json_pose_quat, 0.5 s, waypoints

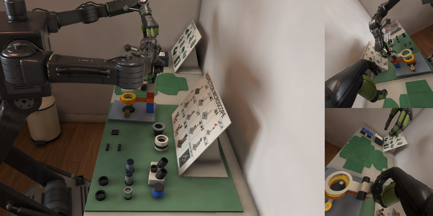R 527 58 215, 0 -1 -100, 53 85 -1, 28, tips 13 26 124, 25 69 126, 6 69 125, -10 40 60, -21 40 54. L 569 292 313, 1 -18 -98, -9 98 -18, 51, tips 15 -14 124, 24 -80 125, 6 -80 125, -10 -41 66, -21 -39 59. Base. Camera 208 -1028 778, 28 79 -54, 95 -30 6
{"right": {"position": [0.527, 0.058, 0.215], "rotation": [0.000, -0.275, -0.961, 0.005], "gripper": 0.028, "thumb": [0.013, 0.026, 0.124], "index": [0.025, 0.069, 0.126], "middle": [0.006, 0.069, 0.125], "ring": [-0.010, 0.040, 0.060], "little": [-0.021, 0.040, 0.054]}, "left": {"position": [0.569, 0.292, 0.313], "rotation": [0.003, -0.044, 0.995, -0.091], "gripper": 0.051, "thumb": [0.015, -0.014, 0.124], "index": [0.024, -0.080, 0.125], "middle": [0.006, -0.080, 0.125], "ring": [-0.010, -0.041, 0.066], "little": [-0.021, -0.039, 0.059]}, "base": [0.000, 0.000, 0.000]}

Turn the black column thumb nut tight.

{"right": {"position": [0.528, 0.057, 0.215], "rotation": [0.000, -0.672, -0.740, 0.006], "gripper": 0.013, "thumb": [0.018, 0.049, 0.117], "index": [0.022, 0.054, 0.122], "middle": [0.006, 0.058, 0.122], "ring": [-0.010, 0.041, 0.057], "little": [-0.021, 0.041, 0.052]}, "left": {"position": [0.569, 0.291, 0.313], "rotation": [0.003, -0.044, 0.995, -0.090], "middle": [0.006, -0.079, 0.125]}}
